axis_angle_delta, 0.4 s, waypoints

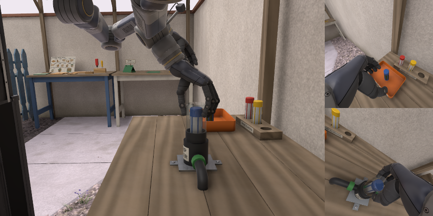R 456 -4 1001, -1 0 -100, 99 -16 -1, 46, tips 12 16 124, 22 77 125, 4 77 126, -13 68 122, -28 70 109. L 476 316 1113, 44 -21 -87, -43 -90 0, 56, tips 15 -12 124, 21 -82 125, 4 -82 125, -12 -83 122, -27 -85 109. Base. Camera 372 -661 1156, -1 98 -22, 100 0 -2

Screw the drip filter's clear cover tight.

right position: -0.1 0.0 0.0; rotation: -0.03 0.01 -1.00 33.1; gripper: 2.9; thumb: 0.8 2.9 -0.7; index: -0.1 -2.0 -0.4; middle: 0.0 -1.3 -0.3; ring: 0.0 0.0 0.0; little: 0.0 0.0 0.0
left position: 0.0 0.0 0.0; gripper: 5.6; thumb: 0.0 0.0 0.0; index: 0.0 0.0 0.0; ring: 0.0 0.1 0.0; little: 0.0 0.0 -0.1
base: 0.0 0.0 0.0
